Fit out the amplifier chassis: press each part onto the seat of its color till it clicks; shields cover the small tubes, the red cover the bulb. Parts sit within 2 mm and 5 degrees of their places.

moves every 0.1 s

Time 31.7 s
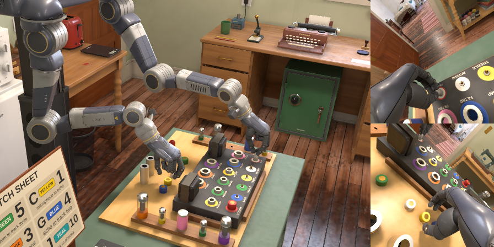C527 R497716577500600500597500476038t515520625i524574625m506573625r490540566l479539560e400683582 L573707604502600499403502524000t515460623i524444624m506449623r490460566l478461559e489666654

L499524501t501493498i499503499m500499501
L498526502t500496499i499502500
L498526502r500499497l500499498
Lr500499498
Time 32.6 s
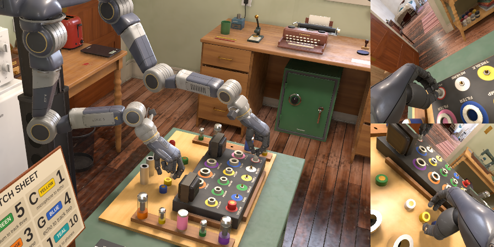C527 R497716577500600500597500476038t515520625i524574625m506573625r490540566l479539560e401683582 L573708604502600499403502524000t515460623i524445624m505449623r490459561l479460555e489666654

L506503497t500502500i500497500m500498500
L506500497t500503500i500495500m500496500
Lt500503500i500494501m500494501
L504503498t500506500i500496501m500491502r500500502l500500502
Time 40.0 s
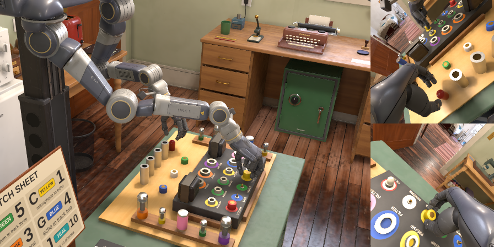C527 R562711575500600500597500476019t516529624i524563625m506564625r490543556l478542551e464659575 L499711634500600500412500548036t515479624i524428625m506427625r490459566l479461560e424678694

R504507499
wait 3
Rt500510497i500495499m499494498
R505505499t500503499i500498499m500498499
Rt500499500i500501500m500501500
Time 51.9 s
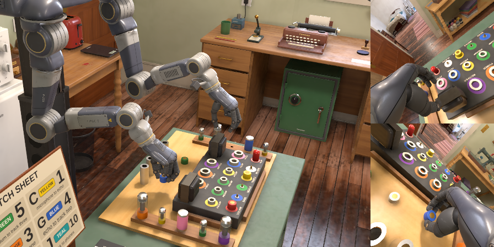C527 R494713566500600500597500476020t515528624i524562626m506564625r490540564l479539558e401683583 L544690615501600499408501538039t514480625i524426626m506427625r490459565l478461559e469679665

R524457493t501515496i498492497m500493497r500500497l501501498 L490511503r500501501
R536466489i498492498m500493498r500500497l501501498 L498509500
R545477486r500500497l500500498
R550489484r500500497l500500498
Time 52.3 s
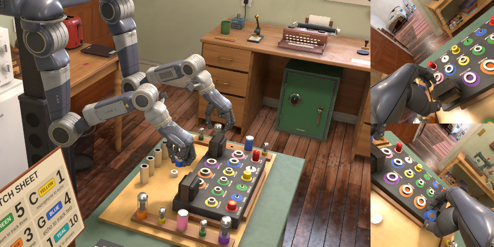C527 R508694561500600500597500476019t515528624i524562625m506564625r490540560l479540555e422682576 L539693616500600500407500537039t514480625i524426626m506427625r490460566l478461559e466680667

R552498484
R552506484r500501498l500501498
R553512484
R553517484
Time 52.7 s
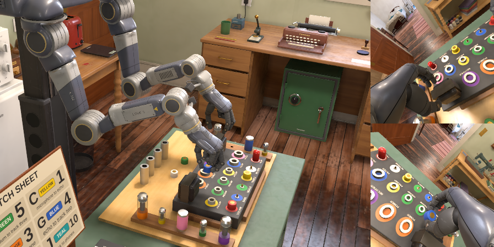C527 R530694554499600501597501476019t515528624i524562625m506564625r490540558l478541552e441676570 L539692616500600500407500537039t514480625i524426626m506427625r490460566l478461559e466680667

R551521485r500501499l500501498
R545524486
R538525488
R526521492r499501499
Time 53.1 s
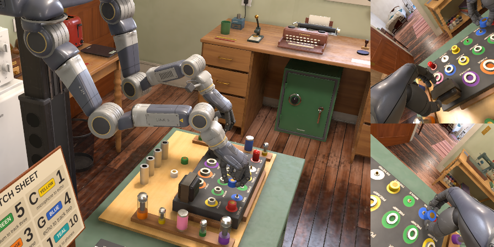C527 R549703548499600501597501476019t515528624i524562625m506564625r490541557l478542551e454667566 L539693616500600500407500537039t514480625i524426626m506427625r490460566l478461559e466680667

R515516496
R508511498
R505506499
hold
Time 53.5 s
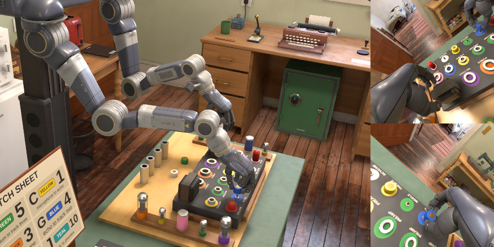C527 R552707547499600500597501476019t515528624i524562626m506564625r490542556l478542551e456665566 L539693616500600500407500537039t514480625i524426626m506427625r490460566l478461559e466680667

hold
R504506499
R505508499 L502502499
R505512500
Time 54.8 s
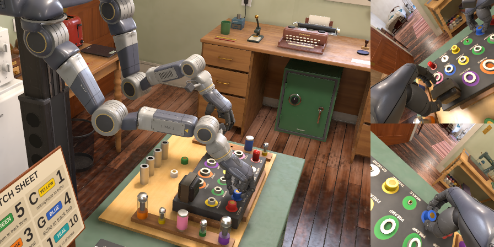C527 R552711547500600500597500476019t515528624i524561626m506563625r490542556l478542551e456665566 L539693616500600500407500537039t514480625i524426626m506427625r490460566l478461559e466680667

R503504499t500499500i500502500m500501500
R503502499t500498500i499503500m500503500
R504498499t500496500i500503500m500504499
R504493499i500503500
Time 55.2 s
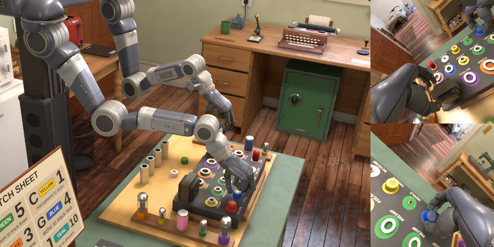C527 R552710547500600500597500476026t515525624i524565626m506567625r490542556l478542551e455666566 L539693616500600500407500537039t514480625i524426626m506427625r490460566l478461559e466680667

R505491498500499501500t500499500i500505500m500502500r500499502l500499501
R505493498t500505500i500495499m500496500r500498510l501497509
R504498499500500501500t500513500i500494500m500489500
Rt500510500i500492500m500492500r500500507
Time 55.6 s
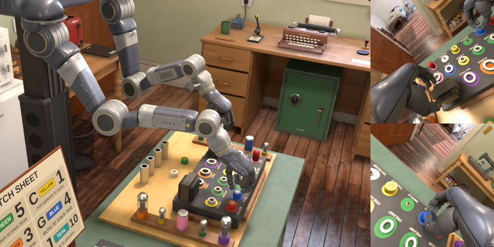C527 R552707547499600500597501476015t515532624i524562625m506561625r490540565l479539559e456665566 L539693616500600500407500537039t514480625i524426626m506427625r490460566l478461559e466680667

R504504499t501512497i499495499m500495498r500501501l500500501
Rt500501500i500497500m500498500r500500501l500500501
R504505499t501508498i499495499m500496499r500500499l500501500
R504506499t503523490i498488495m499488495r500500497l500501498
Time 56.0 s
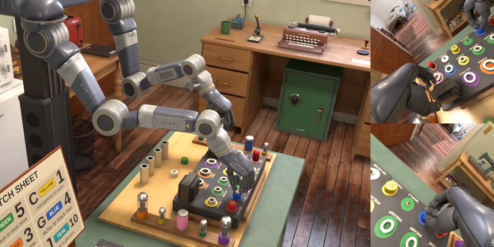C527 R552707547499600500597501476001t516540623i523556625m506556624r490540566l478539559e456665566 L539693616500600500407500537039t514480625i524426626m506427625r490460566l478461559e466680667

R503510499t500499500i500499500m501500500r501500500l501500500
R502514499t501510496i499494498m500495498r500500499l501500499
R500518499t499492504i501503502m501504503r500500502l500500501
R498523500t500498501i501503501m500501501r500500501
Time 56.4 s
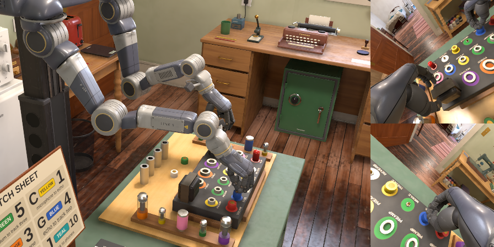C527 R552708547501600500597499476000t515544622i522553624m506553623r490540565l479539559e456665566 L538692617500600500407500537039t514480625i524426626m506427625r490460566l478461559e466680667

R497526499t501507497i500498499m500497499r500500498l500500499
R497529499t502512495i499495498m500494498l501500497
Rt501510496r500500497
Rt502512495i499494498m499494498r500500497l501501498
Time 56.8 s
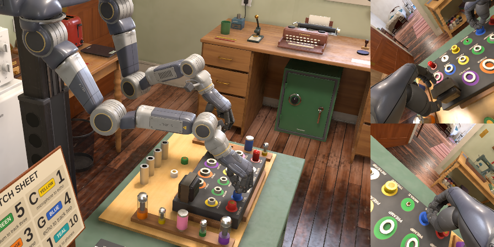C527 R552708547502600499597498476000t515545621i522553623m506552623r490540563l479540556e455665566 L538692617500600500407500537039t514480625i524426626m506427625r490460566l478461559e466680667

R497528500t502510496i499495499m499496498r500500497l500500498
Rt501508497i500496499m500497499r500500497l500500498
R497527500t501506498i500497500m500498499r500500497l500500498 L503502497
R499522499t501505499i500498500m500499500l500501498 L500499494
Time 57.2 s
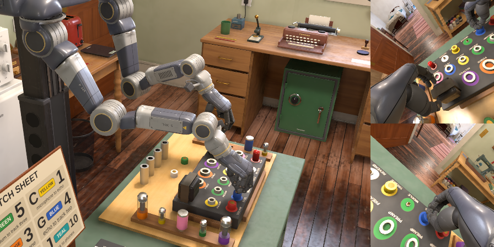C527 R552708547502600500597498476000t516545621i523553623m506552623r490540559l479540554e455666566 L538692617500600500407500537039t514480625i524426626m506427625r490460566l478461559e466680667

R501515499t500504499i500499500r500500498 L494497490501502500500
R502505499501501504500t501500500i500502500m500502500r500500501l500500501 L483501483501504500500
R501494498500503503500t500493501i501505501m500506501r500500502l501499504 L472507476500505500500
R493484492500507501500t499481503i501515502m500516502r500500506l500499503 L466512472500506500500
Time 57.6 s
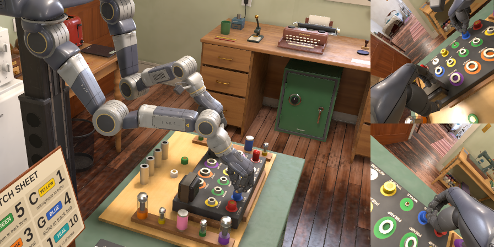C527 R551705546498600500596502473000t516541622i523557624m506556624r490540560l479540555e456665566 L529693608500600500410500543039t514480625i524426626m506427625r490460566l478461559e464681667

R483477486500512500500t499474503i500521502m500522502 L464516471500507500500
R475481480500515500500i500517501r500500504l500500502 L464521471500507500500
R470487476500517500500t500489500 L466524472500507500500
R468493473500517501500r500500502 L468528473500507501500
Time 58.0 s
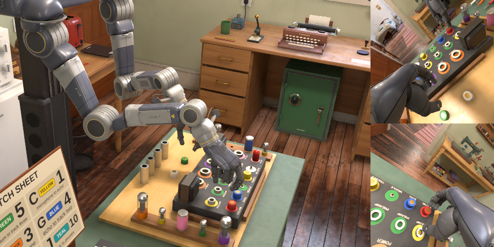C527 R538697538500600501587501451042t515518625i524576626m506576626r490540565l479540557e449670567 L512702596500600500415500552039t514480625i524426626m506427625r490460566l478461559e458682670

R469497473499517501500l500500502 L471531475500507501500
R468500474499517500500 L478531481500506500500
R467502474500517500500 L485530488500505500500
R467505474500517501500 L493524493
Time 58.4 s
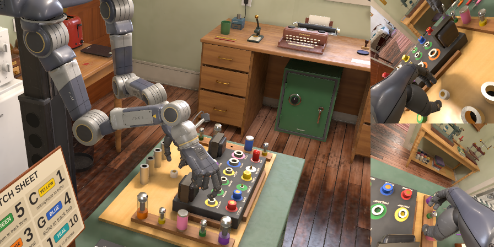C527 R522696526500600500571500430043t515518624i524576626m506576626r490540566l478540559e441675568 L502714589500600501419500559039t514480625i524426626m506427625r490460566l478461559e455683672

R469508475500516501500 L499517497
R474514478500515500500 L502509499
R480518482499513500500
R489517489499509501500
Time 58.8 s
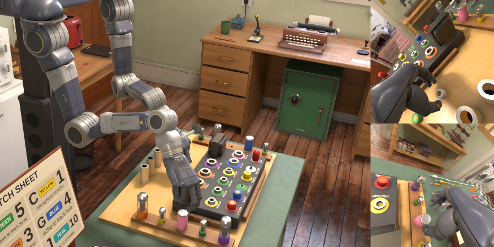C527 R511701518500600500556500417043t515518624i524576626m506576626r490540566l478540559e434678570 L502717589500600501419500559039t514480625i524426626m506427625r490460566l478461559e454683673

R497513496500505501500
R501509499500502500500
hold
hold
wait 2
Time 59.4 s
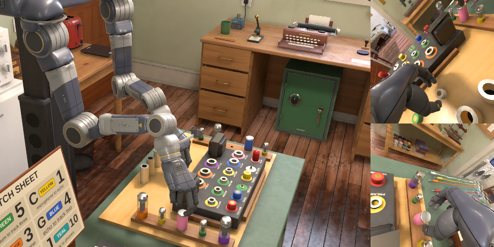C527 R509704517500600500552500415043t515518624i524576626m506576626r490540566l478540559e433679570 L502716589500600500419500559039t514480625i524426626m506427625r490460566l478461559e454683673

L501506499
L501510500
L501514500
L501517500t501495500i500505500m500504500
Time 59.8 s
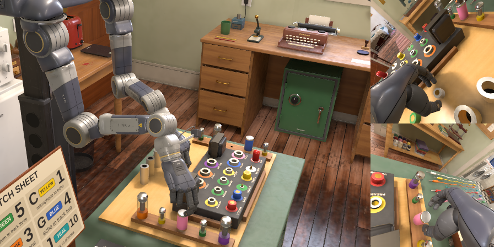C527 R509704517500600500552500415043t515518624i524576626m506576626r490540566l478540559e433679570 L502719589500600500419500559039t514480625i524426626m506427625r490460566l478461559e454683673

L501514500t501494500i500506500m500505500
L501510500i500506500m500505500
L502507499t500495500i500507500m500505500
Lt500496500i500506500m500505500
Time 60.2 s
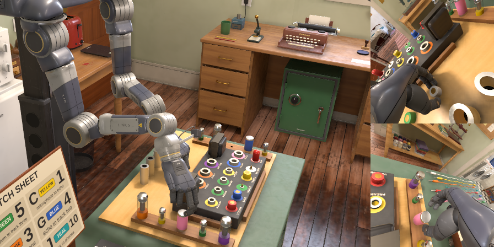C527 R509704517500600500552500415043t515518624i524576626m506576626r490540566l478540559e433679570 L502723589500600500419500559026t515474625i524433626m506432625r490460566l478461559e453683674

L501503499t500495500i500507500m500505500
Lt500500499i499502500m500505500
L501497500i499501499m500505500
L504488500t500493498i499505498m500501499
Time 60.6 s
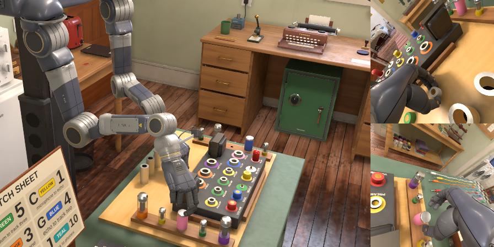C527 R509704517500600500552500415043t515518624i524576626m506576626r490540566l478540559e433679570 L502723589500600500419500559022t515474625i524437626m506437626r490460566l478461559e453683674

L513478500500499500500t501486497i499507498m500502498r500500497l501500498
L524471499500498500500
L535472499500498500500m500504499r500500497l501500497
L542477499500498500500i499507498m500505498r500500497
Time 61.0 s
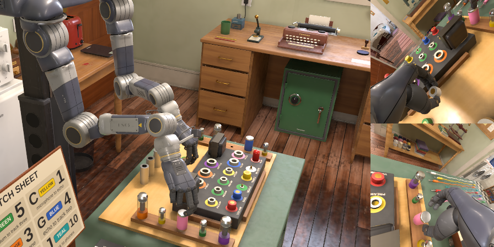C527 R509704517500600500552500415043t515518624i524576626m506576626r490540566l478540559e433679570 L511710589500600500418500557020t515471624i524437626m506436625r490460563l479461557e459682669

L546482499500498500500t501490498i499508498r500500497l501500498
L548486499500498500500r500500497l500500498
L549490500501497500500
L550492500i499506498m500503499r500499497l500500498
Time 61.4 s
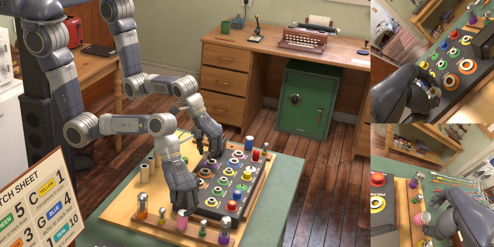C527 R509704517500600500552500415043t515518624i524576626m506576626r490540566l478540559e433679570 L532703589500600501416500554020t515472624i524438626m506437625r490460560l479461555e470678661

L551495499500498500500t502488497m500504499l500499498
L552498498499497500500t502486497i499507498l500499498
L552502499t502485496i498508498m500505498r499499498l500499498
L550505499500498499500t502485496m500506498
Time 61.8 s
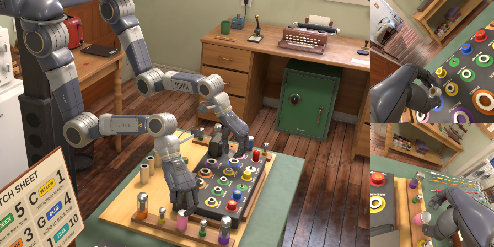C527 R509704517500600500552500415043t515518624i524576626m506576626r490540566l478540559e433679570 L553701589499600500414499551019t515471624i524437626m506437625r490459557l479460552e483670654

L544510498500498499500i498509497m500506497r499499499l500499499
L536514497500498499500r500498499
L523515498
L512514498
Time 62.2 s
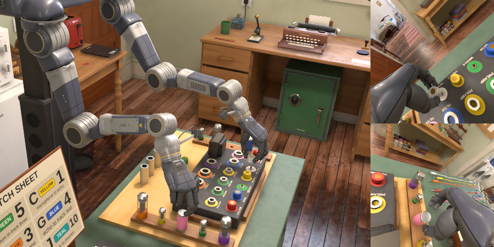C527 R509704517500600500552500415043t515518624i524576626m506576626r490540566l478540559e433679570 L568705589500600501413499549019t515471624i524438626m506437625r490457556l478459551e491663650

L506510498t502487497i499508498m500505499
Lt502490497i499507498m500504499
hold
hold
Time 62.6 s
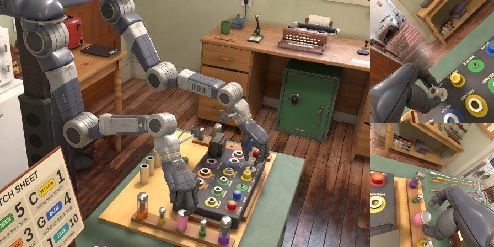C527 R509704517500600500552500415043t515518624i524576626m506576626r490540566l478540559e433679570 L568707589500600501413500549020t515472624i524438626m506437625r490457556l478459551e491663650

hold
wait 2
L503503498
hold
hold
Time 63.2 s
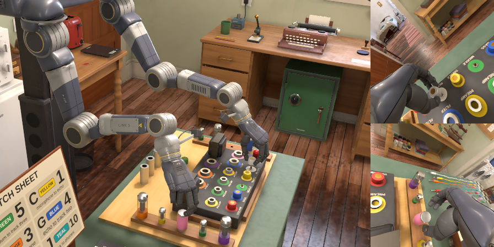C527 R509704517500600500552500415043t515518624i524576626m506576626r490540566l478540559e433679570 L568707589500600500413500549020t515472624i524438626m506437625r490457556l478459551e491663650

hold
L504506497
L505509497
L505512497
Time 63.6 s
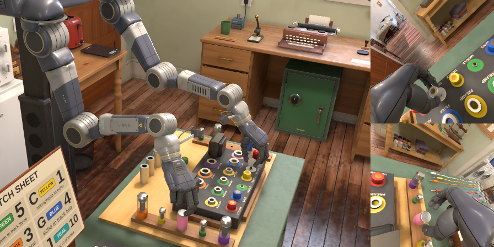C527 R509704517500600500552500415043t515518624i524576626m506576626r490540566l478540559e433679570 L568708589500600500413500549020t515472624i524438626m506437625r490457556l478459551e491663650

L504514498
L504513498
L504509498
L504506498
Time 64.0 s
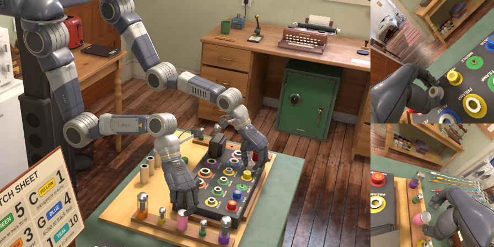C527 R509704517500600500552500415043t515518624i524576626m506576626r490540566l478540559e433679570 L568711589500600500413500549019t515472624i524438626m506437625r490457556l478459551e491663650

hold
hold
Lt501495499i499503499m500502499
L504504498t500501500i500500501m500500501
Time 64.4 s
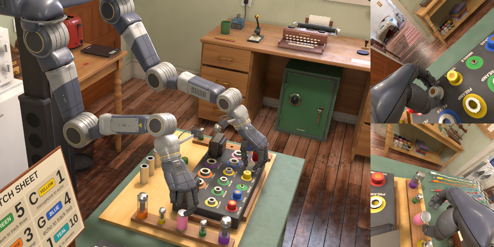C527 R509704517500600500552500415043t515518624i524576626m506576626r490540566l478540559e433679570 L568712589501600500413500549020t515473624i524438626m506437625r490457556l478459551e491663650

L504503498t500501500i500498500m500498500
L504502498t500502500i500497500m500497500
L504498498t500503500i500496499m500496499
L504492498500500501500t500504500
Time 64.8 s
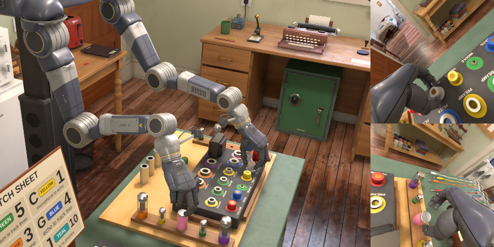C527 R509704517500600500552500415043t515518624i524576626m506576626r490540566l478540559e433679570 L568710589500600501413500549027t515475624i524434626m506433625r490457556l478459551e491663650

L504491498t500501500i500495500m500497500r500501502l500501502
L505493498500499501500t500494500i499505500m500503501r500503510l501502508
L504498498t500487500i499511500m500511501l501502508
Lt500488500i500509500m500511500r500501507
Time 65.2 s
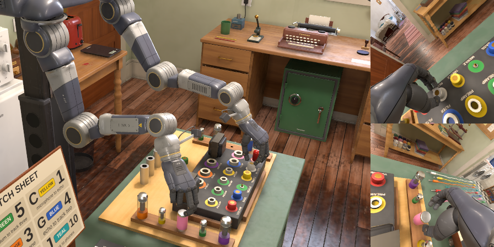C527 R509704517500600500552500415043t515518624i524576626m506576626r490540566l478540559e433679570 L568706589499600500412499548014t515468624i524439626m506439626r490460565l479461559e491662650

L504504498t501488497i499506498m500506498r500500501l500500501
Lt500499500i500503500m500502500r500500501l500500501
L504505498t501493498i499505499m500505499r499500500l501500500
L504506498t502480492i498512496m499512495r500500498l500500498
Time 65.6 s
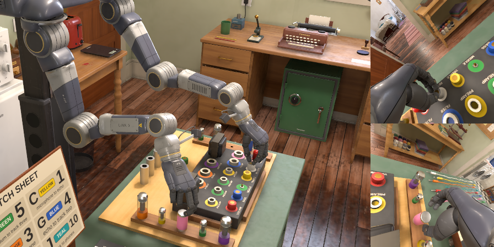C527 R509704517500600500552500415043t515518624i524576626m506576626r490540566l478540559e433679570 L568707589499600501412499548000t516460623i523445625m506445625r490460566l479461559e491662650

L503510498t500499500i500502499m500502499r500500501l501500500
L502514499t499507503i501496501m500496502r500500501l500500501
L501518501501501501500
L500523502i501495502
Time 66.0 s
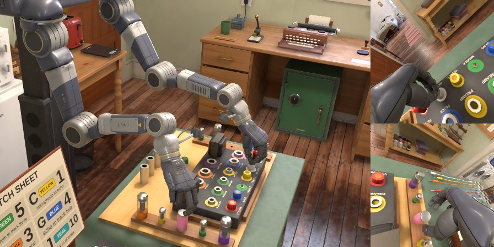C527 R509703517500600500552500415043t515518624i524576626m506576626r490540566l478540559e433679570 L568708589501600499413501549000t515457623i523446624m506446624r490460566l479461560e491663650

R504503499 L499527502t500508502i501495502m500496501
L499530503t500509503m500496502
Lt500510503i502494502m500495502
Lt500511504i502493503m501495503
Lt500513504i502492503
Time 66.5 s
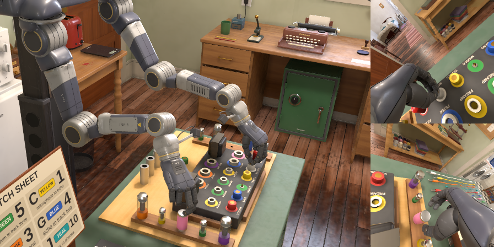C527 R509703518500600500552500415043t515518624i524576626m506576626r490540566l478540559e433679570 L568708589502600499413502549000t516457623i523447624m506445624r490460566l479461560e491663650

Lt499514504m501495503
R505504498 L499528502t499515504i502491503
R505508498 L501522501t499517504i502490503m500494503
R505513499t500505500i500495500m500495500 L502514500t499522503i502486503m500490503
R504519499i500494500 L502504500t499527502i502482502m500486502
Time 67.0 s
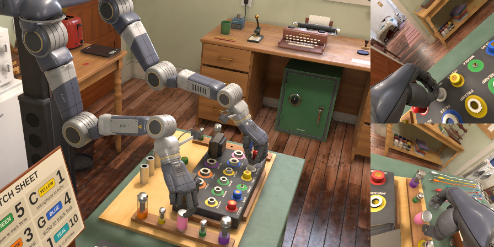C527 R509706517500600500552500415041t515519624i524575626m506575626r490540566l478540559e433679570 L568707589500600500413500548003t516461624i524443626m506443625r490460566l479461560e492662650

R503522499t500505500i500494500m500495500 L501493503502499502500t499522502i501487502m500490502
R501519500t500504500i500494500m500495500 L496482514500498500500t500506499i499494499m500483501
R500513500t500504500i500494500m500495500 L488477528t500503499i499492499m500487499
R501507500t500504500i500494500m500495500 L482481539500498500500t500501499i499494499m500492499
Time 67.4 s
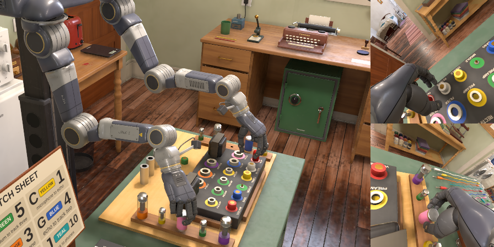C527 R509713517500600500552500415028t515524625i524567626m506568626r490540566l478540559e431680571 L565700595499600500412499547040t515481625i524428626m506425626r490460566l479461560e488667654

R502504500t500505500i500494500m500494500 L480485544i500496499m500498499
Rt500501499i500498499m500499499 L481489546501498501500i500499499
Rt500507498i499496498m500497498r500500499 L481492546501497501500m500501500
R503497499t501513497i499494498m500495498r500500497l500500497 L480494546500497500500m500501500
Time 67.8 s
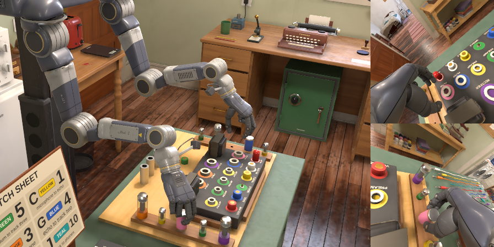C527 R509713517500600500552500415025t515525624i524565625m506566625r490540566l478540559e431680571 L555694616499600500410499543044t515482625i524424625m506423625r490460566l479461560e478676664

R502486500t501515496i499493498m500494498l501500497 L479495547500498500500
R502470500500499500500r500500497 L479497547500498501500
R504459501500497500500t502514496i499492498m500493497r500500497l501501498 L479499547500497501500
R507455508500493500500l500500498 L480502547
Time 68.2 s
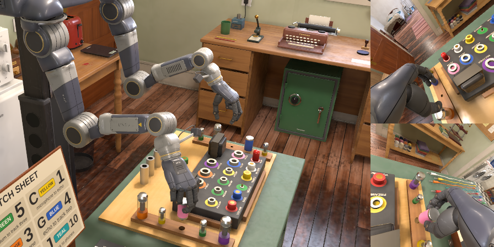C527 R510700518500600500554500416023t515527624i524565625m506566625r491540562l479540556e434678570 L545691637500600500408500540044t515483625i524424625m506424625r490460566l479461560e466681672

R512457517500489501500r500500497l500500498 L481505546501498500500
R518465528500487501500m500493498r500500497l500500498 L483510541501498500500
R522474536501486500500 L486513533500498501500
R524483541501487500500r499501498l500501498 L492514520
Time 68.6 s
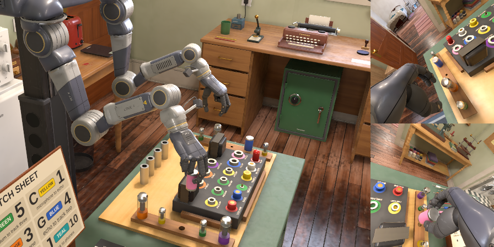C527 R516684530500600500569500428023t515526624i524564625m506566625r491540559l479540553e440676569 L537694655500600500407500537044t515483625i524424625m506424625r490460566l479461560e453683677

R526490543500487500500 L498513509501499500500
R527496544500487500500 L501509503
R527499545500487500500i498492498r500501499l500501499
R527503545500487500500
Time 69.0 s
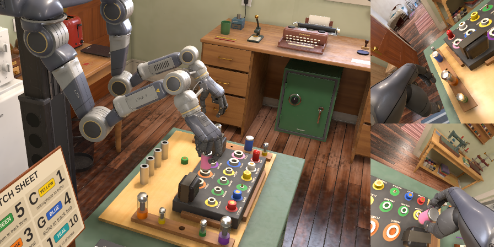C527 R525680547500600500581500441023t515526624i524564625m506566625r490541558l478541552e445673571 L536697658500600501407500536044t515483625i524424625m506424625r490460566l479461560e450683677

R527505545500487500500
R527507546501487500500r500501499l500500499
R527509545501487500500
R527511545500486500500
